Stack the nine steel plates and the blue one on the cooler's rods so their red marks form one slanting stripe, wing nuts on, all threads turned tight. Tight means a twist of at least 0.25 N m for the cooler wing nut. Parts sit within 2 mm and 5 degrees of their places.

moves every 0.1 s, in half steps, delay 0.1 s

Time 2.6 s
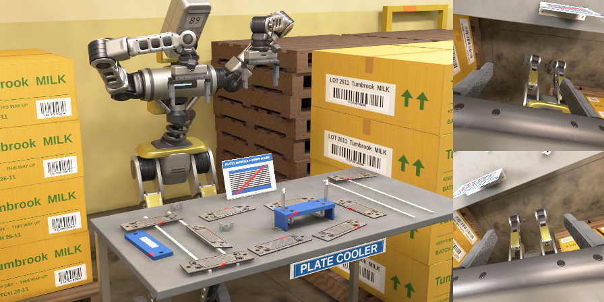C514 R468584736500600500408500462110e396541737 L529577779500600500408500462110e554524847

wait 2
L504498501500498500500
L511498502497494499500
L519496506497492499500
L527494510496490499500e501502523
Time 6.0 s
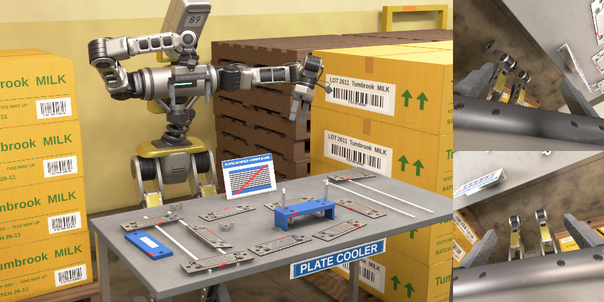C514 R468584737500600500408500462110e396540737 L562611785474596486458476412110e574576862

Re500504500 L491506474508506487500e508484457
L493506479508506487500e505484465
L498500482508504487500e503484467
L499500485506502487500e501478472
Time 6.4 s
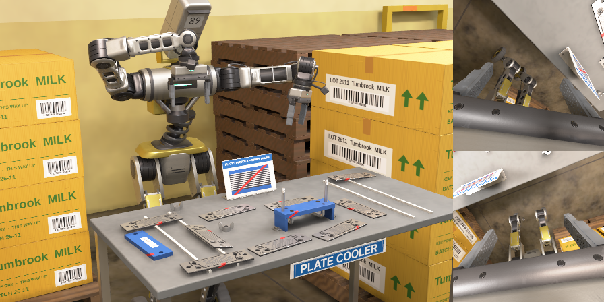C514 R468584736500600500408500462110e396541737 L561612779484598494453486413110e576573853

L502500487506502485500e500478477
L503498490506502485500e499478479
L504496492504502488500e499480484
L504494494503502490500
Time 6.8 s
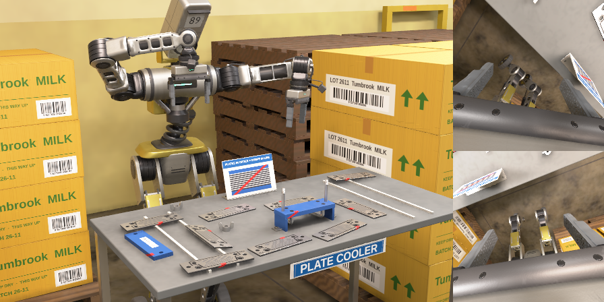C514 R468584736500600500408500462110e396541737 L561612777494600498450495413110e576568849

L505496496503500490500e498484488
L505498496502500493500
L503496497502500495500
hold
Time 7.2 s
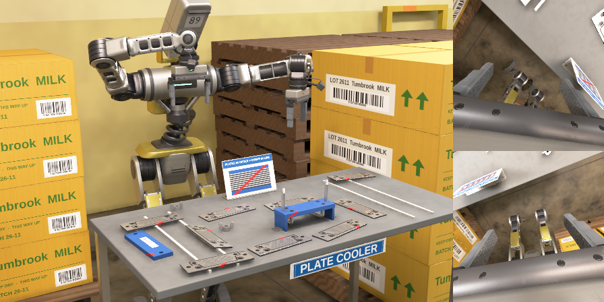C514 R468584736500600500408500462110e396541737 L562611776499600500450500413110e575566847

L502500499499500498500
L500500500
hold
hold
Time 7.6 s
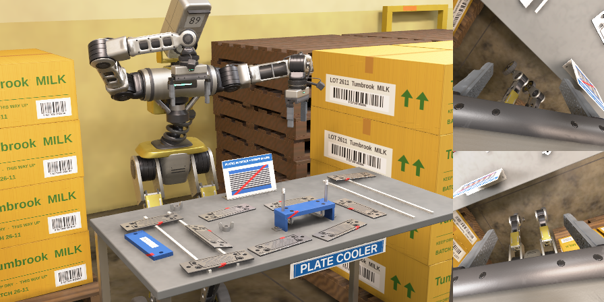C514 R468584736500600500408500462110e396541737 L562611776500600500450500413110e575566847

L529524498501488502464
L560550496501472502500
L582568493501458502500
L592574492501448504500e502514493
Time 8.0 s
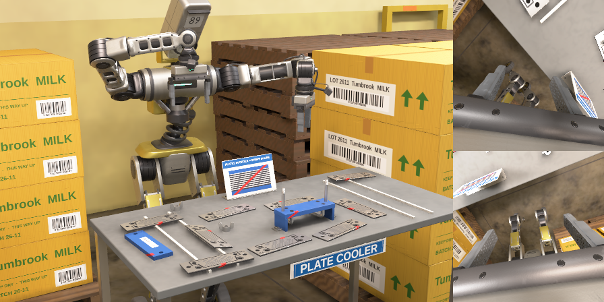C514 R468584736500600500408500462110e396541737 L574620775499600500467500405074e576569847

L597578492501442504500e501510485
L597580492499438503500
L595580493499436503500
L592580492499440503500
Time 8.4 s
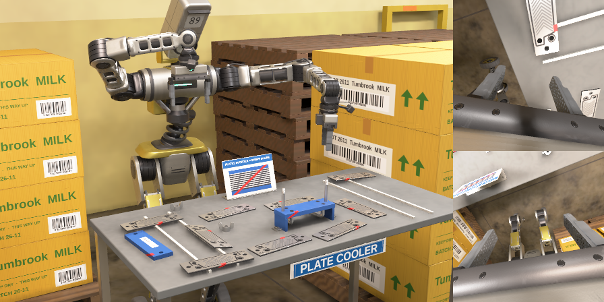C514 R468584736500600500408500462110e396541737 L595638774495600499513500401074e576572842

L583574490499450503500
L571564492498460501500
L551552493497474499500
L528540495497488499500
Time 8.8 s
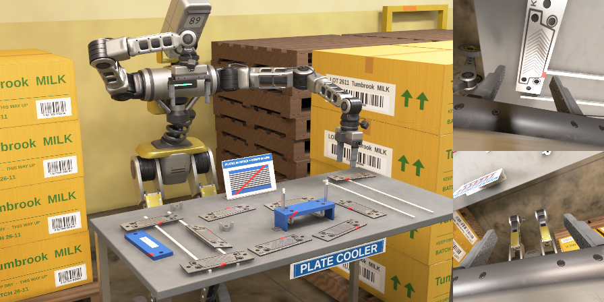C514 R468584736500600500408500462110e396541737 L610652773494600497543500409074e575578833

L511520496
L503506497500498500500
hold
L500500500
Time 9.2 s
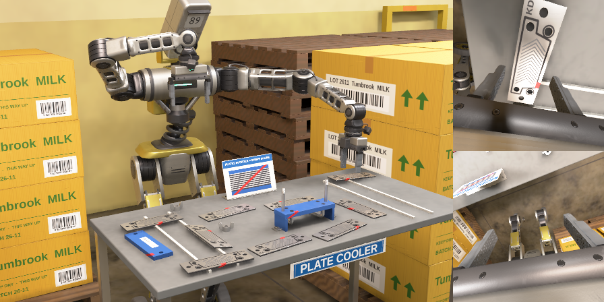C514 R468584736500600500408500462110e396541737 L612655772494600497544500410074e575579831

L500502500
L499514498
L497528497
L497530497
L497524499
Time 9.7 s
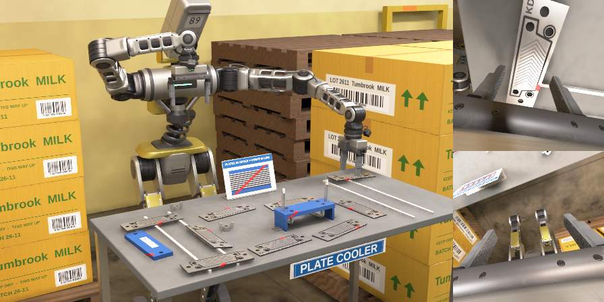C514 R468584736500600500408500462110e396541737 L611659772494600497545500410074e575582829

L499514498
L500506500
L500502500
L500502500500500500465
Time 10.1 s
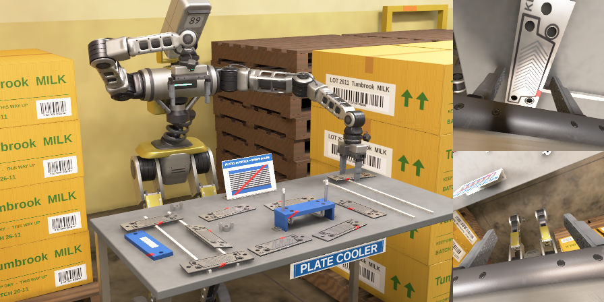C514 R468584736500600500408500462110e396541737 L611662772494600497544500410074e574582829

L500500500
hold
hold
hold
L500492500e500488500
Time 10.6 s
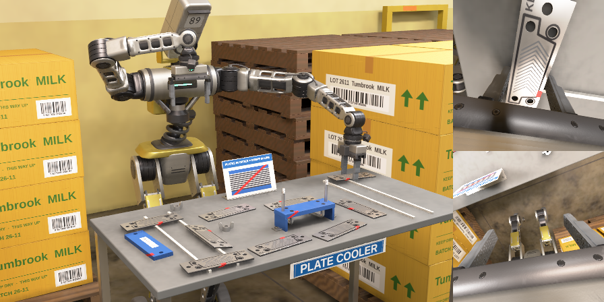C514 R468584736500600500408500462110e396541737 L611662772494600497544500410057e574583829

L500484500
L500470500
L501454502
L500432500
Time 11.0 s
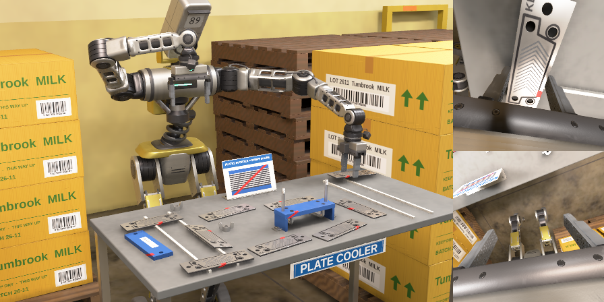C514 R468584736500600500408500462110e396541737 L611657772494600497544500410057e575579830

L499416498
L500410500
L500410500
L500410500e498466507
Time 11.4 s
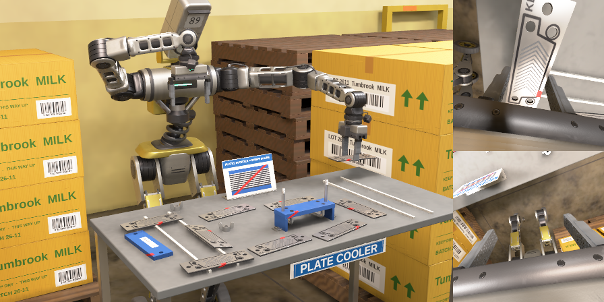C514 R468584736500600500408500462110e396541737 L611639772495600497544499410057e575572834

L498416501e497466503
L498448501
L500484500
hold
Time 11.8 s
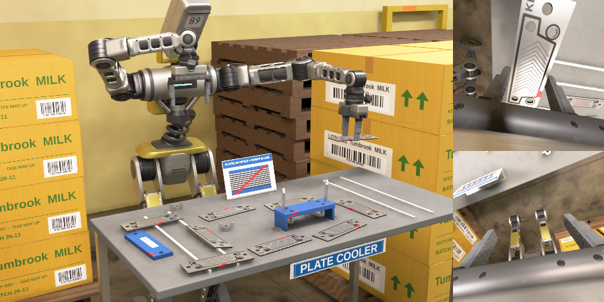C514 R468584736500600500408500462110e396541737 L611624772494600497544500410057e575568834

hold
hold
B502500494
B506500485
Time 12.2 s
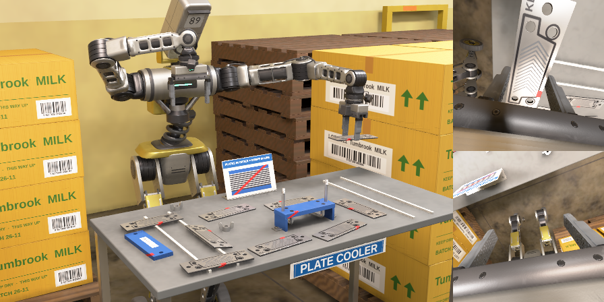C514 R467584736500600500407500462110e396541737 L611624771494600497544499410057e575568833

B510500474
L499500496 B515499464
R497500499 L499500496 B518499454
B521499446
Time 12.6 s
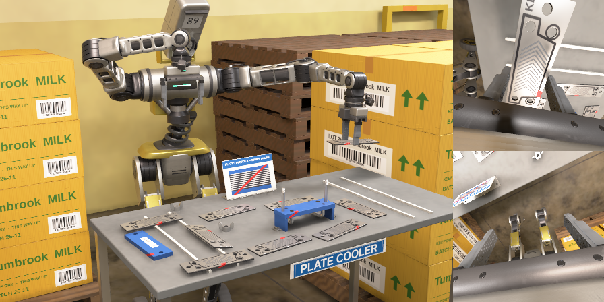C514 R459584729500600500404500472110e388541737 L605625748494600497534500406057e576568814

B524499439
L499500498 B527499433
B529498428
B530498424
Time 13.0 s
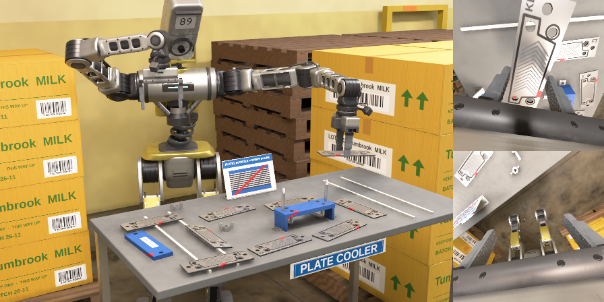C514 R440584717500600500400500492110e373541740 L587625706493600499514500401057e572568776

L498498501 B530498422
R498500501 L498498501 B530497422
B530497424
B529498426
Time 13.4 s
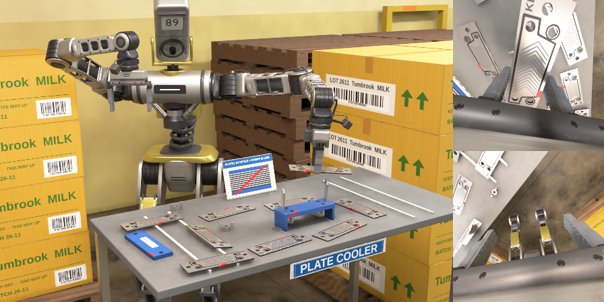C514 R415584709500600500401500516110e355541747 L556625663494600501490500400057e558568735

B527499430
B525499436
B522499443
B519499451
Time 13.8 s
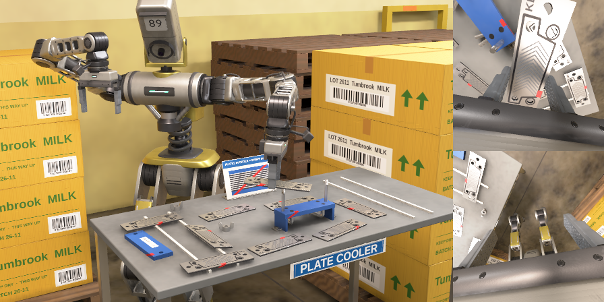C514 R394584707500600500407500536110e343541756 L522625633494600502471500404057e539568703

L503498501 B516499460
R502500499 B512499469
R502500499 L503500501 B508500479
L503500501 B504500490
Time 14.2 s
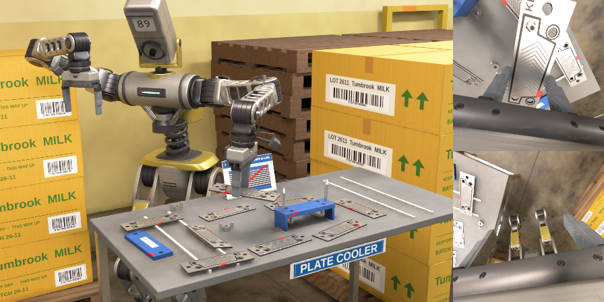C514 R383584707500600500411500545110e338541762 L504625621494600502461500408057e527568689

R504498501 L505500502 B501500492
B499500482
R498500501 L498498501 B500500472
L496498499 B500500474
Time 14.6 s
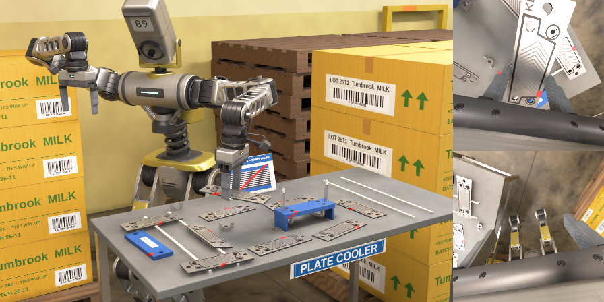C514 R380584710500600500413500550110e337541767 L496625619494600502456499410057e523568685

B500500487
L504500501
hold
R502500499
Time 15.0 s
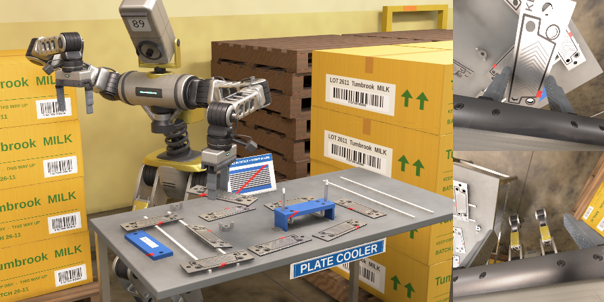C514 R378584712500600500414500552110e336541769 L492625618494600503455500411057e520568684

R500500500
hold
hold
L529500522500490500500
L562500544499478498500
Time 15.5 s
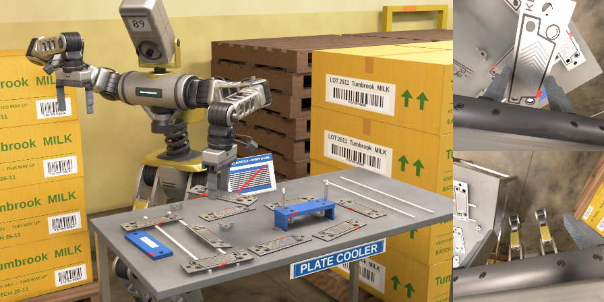C514 R378584712500600500414500552110e336541769 L492625618494600503455500411057e523568685

L586500559499468498500
L593500567499460498500
L597500572501454497500
L599500572501450496500
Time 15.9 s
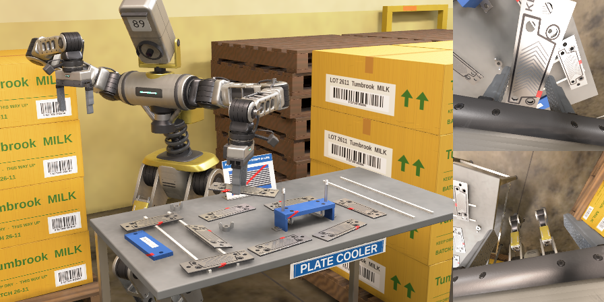C514 R378584712500600500414500552110e336541769 L511625632495600500481499402057e542574701

L601502571501448496500
L601502571501448497500
L599504572503450497500e535552577
L596506571503452497500e527548571
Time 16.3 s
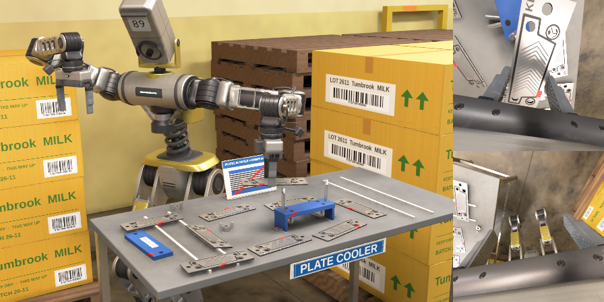C514 R378584712500600500414500552110e336541769 L533625648498600499520499402057e553585719

L585510562503460497500e520532565
L573512553503468497500e518506559
L548518534501480497500e514490546
L528526520499492498500
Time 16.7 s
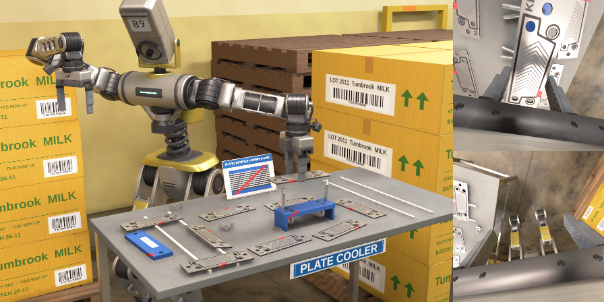C514 R378584712500600500414500552110e336541769 L551627661499600500547500412057e557588732

L511518507500498500500
hold
hold
hold
